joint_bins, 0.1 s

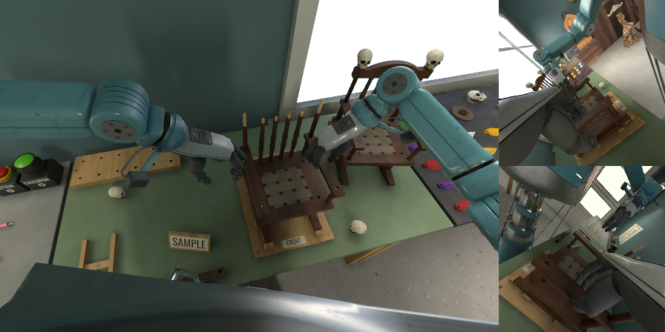R joints 51 27 -45 75 86 -90 -77, 462 -140 971, 0 2 -100, -34 94 2, 21, tips 15 29 124, 24 64 125, 6 65 125. L joints 83 55 -97 130 71 -42 11, 345 95 1043, -3 -7 -100, -37 93 -6, 42, tips 15 -19 124, 24 -75 125, 6 -75 126. Torso joints 415. Base. Camera 106 8 1459, 55 6 -84, 12 -99 0

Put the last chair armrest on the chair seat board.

128 128 128 128 128 128 128 17 128 128 128 128 128 128 128 128 128 128 128 128 128 128 128 128 110 128 128 128 128 128 128 128 128 128 128 128 128 128
